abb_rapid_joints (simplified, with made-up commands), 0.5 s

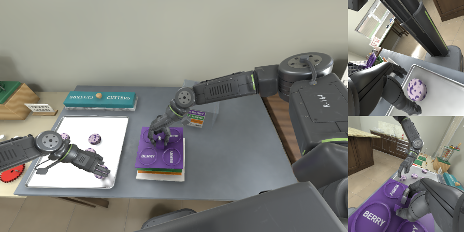R joints 85 38 -114 104 125 -36 -28, 390 -27 141, -43 12 -90, 26 97 0, 22, tips 14 19 105, 20 54 105, 6 54 105, -8 37 47, -18 35 42. L joints 75 60 -113 99 121 -51 -111, 381 229 51, 12 -8 -99, 57 82 0, 75, tips 13 4 104, 20 -83 105, 5 -83 105, -8 -34 55, -18 -32 50. Torso joints 835. Base. Camera 126 -17 656, 58 -14 -80, -24 -97 0
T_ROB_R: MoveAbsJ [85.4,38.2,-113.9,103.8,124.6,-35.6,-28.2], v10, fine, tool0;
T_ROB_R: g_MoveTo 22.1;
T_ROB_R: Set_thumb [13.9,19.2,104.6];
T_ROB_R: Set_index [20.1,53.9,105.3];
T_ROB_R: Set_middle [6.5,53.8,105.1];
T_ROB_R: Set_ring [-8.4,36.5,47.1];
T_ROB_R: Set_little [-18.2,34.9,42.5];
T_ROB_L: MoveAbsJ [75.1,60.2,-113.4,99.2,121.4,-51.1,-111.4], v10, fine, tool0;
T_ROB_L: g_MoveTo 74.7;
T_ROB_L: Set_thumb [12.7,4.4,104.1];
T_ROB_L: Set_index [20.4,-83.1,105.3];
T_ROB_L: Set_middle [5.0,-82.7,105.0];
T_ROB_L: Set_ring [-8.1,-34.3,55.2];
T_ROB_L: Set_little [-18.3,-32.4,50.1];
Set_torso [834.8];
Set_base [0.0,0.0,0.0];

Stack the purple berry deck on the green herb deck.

T_ROB_R: MoveAbsJ [88.0,39.2,-111.9,103.5,126.1,-39.3,-27.6], v50, fine, tool0;
T_ROB_R: g_MoveTo 25.5;
T_ROB_R: Set_thumb [13.8,17.9,104.6];
T_ROB_R: Set_index [20.3,56.5,105.8];
T_ROB_R: Set_middle [6.3,56.2,105.4];
T_ROB_R: Set_ring [-8.5,36.7,47.0];
T_ROB_R: Set_little [-17.9,34.9,42.4];
T_ROB_L: MoveAbsJ [70.9,57.7,-112.7,95.0,122.0,-49.4,-114.4], v50, fine, tool0;
T_ROB_L: g_MoveTo 58.2;
T_ROB_L: Set_thumb [12.9,-6.5,104.2];
T_ROB_L: Set_index [20.3,-74.2,105.4];
T_ROB_L: Set_middle [4.9,-74.3,105.0];
T_ROB_L: Set_ring [-8.2,-34.3,54.5];
T_ROB_L: Set_little [-17.4,-32.9,50.3];
